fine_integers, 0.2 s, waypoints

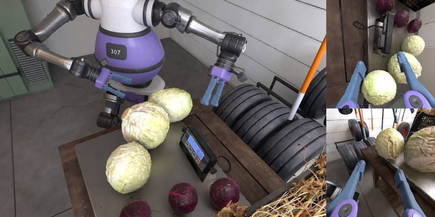R 398 150 149, -13 93 -35, 98 6 -19, 76. L 474 524 229, 55 -16 -82, 73 -37 57, 80. Camera 1106 522 739, -71 -20 -67, -29 96 2
39783,14986,14923,-14786,-13761,-8021,7592,47422,52362,22863,22086,14172,5473,8045

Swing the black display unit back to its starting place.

39398,12777,16923,-14680,-14117,-8072,7940,50306,53212,23863,23133,13575,6813,7845
